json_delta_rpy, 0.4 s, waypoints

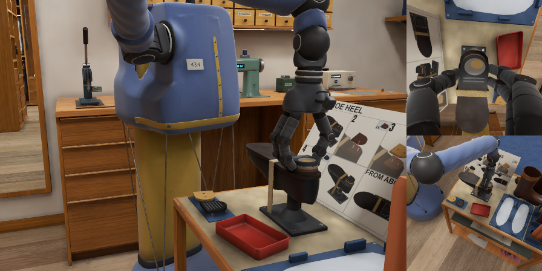R 769 -175 170, -1 -2 -100, -28 -96 3, 52, tips 0 -39 176, 15 36 178, -15 36 178. Camera 1324 -863 416, -79 57 -22, 59 81 0

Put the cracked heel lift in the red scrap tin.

{"arm": {"position": {"x": 0.3, "y": -0.1, "z": 16.7}, "rotation": {"roll": 0.0, "pitch": 0.0, "yaw": -0.1}, "grip": 0.24, "thumb": {"thumb_x": 0.0, "thumb_y": 35.0, "thumb_z": -12.5}, "index": {"index_x": 0.0, "index_y": -25.5, "index_z": -7.5}, "middle": {"middle_x": 0.0, "middle_y": -27.0, "middle_z": -8.0}}}
